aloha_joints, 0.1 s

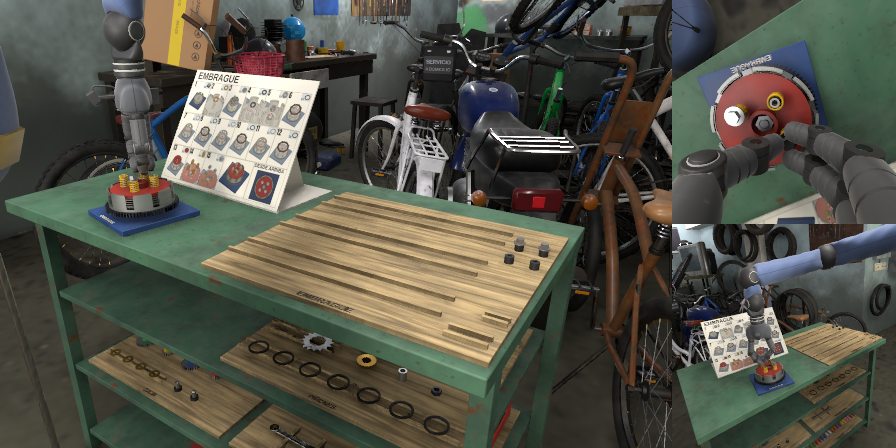R joints 81 5 -94 79 -83 -8 126, 770 159 109, 1 1 -100, 79 61 1, 0, tips 0 -12 176, 15 9 177, -15 9 177. Torso joints 785. Base. Camera -170 -511 403, 90 24 -37, 25 -97 0
[1.415, 0.082, -1.637, 1.370, -1.453, -0.148, 2.202, 0.00, 0.000, -0.012, 0.176, 0.015, 0.009, 0.177, -0.015, 0.009, 0.177, 0.785, 0.000, 0.000, 0.000]

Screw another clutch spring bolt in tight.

[1.406, 0.077, -1.629, 1.364, -1.464, -0.157, 2.635, 0.00, 0.000, -0.007, 0.174, 0.015, 0.007, 0.176, -0.015, 0.005, 0.176, 0.785, 0.000, 0.000, 0.000]
